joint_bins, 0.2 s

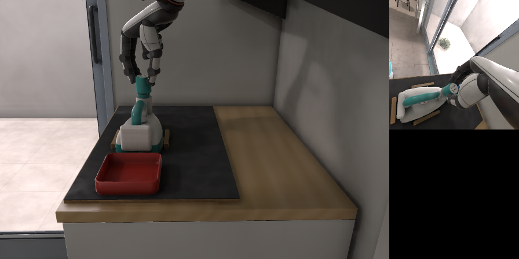R joints 15 44 62 6 100 -139, 710 -41 969, 0 1 -100, 8 100 1, 32, tips 20 39 176, 34 92 178, 9 93 178, -14 61 80, -31 60 72. Torso joints 492. Base. Camera 84 -648 1157, 76 54 -36, 58 -81 1

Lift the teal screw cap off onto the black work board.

128 127 125 126 133 128 32 128 128 128 128 128 128 128 128 128 128 128 128 128 128 128 128 128 128 128
